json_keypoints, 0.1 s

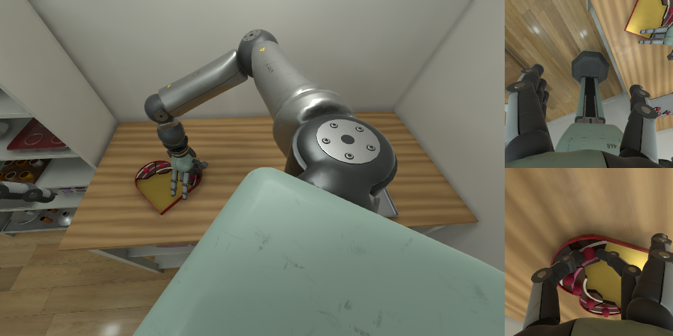R 498 -305 834, -1 0 -100, -18 98 0, 21, tips 0 -20 145, 23 93 137, 0 18 147, -23 95 136. L 408 48 1225, 0 0 -100, 0 -100 0, 126, tips 0 76 145, 23 -74 147, 0 -74 147, -23 -74 147. Base. Head -60 54. Camera 91 -65 1465, 29 -50 -81, -87 -50 0
{"right": {"points": [499.4, -304.8, 954.4, 501.3, -325.0, 834.4, 494.1, -284.9, 834.5], "thumb": [0.0, -20.1, 144.6], "index": [23.0, 92.7, 137.2], "middle": [0.0, 18.3, 146.9], "ring": [-23.0, 95.0, 135.7]}, "left": {"points": [408.5, 47.7, 1345.3, 408.2, -25.2, 1225.2, 408.1, 120.9, 1225.4], "thumb": [0.0, 75.7, 144.9], "index": [23.0, -74.0, 146.6], "middle": [0.0, -74.0, 146.6], "ring": [-23.0, -74.0, 146.6]}, "base": [0.0, 0.0, 0.000], "head": [-1.050, 0.949]}

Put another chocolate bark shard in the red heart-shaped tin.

{"right": {"points": [498.3, -307.6, 971.1, 500.5, -328.8, 851.1, 492.8, -286.5, 851.2], "thumb": [0.0, -21.7, 144.6], "index": [23.0, 101.5, 130.3], "middle": [0.0, 20.6, 146.4], "ring": [-23.0, 100.8, 130.4]}, "left": {"points": [408.5, 47.7, 1345.4, 408.1, -25.3, 1225.3, 408.0, 120.8, 1225.4]}, "head": [-1.047, 0.949]}
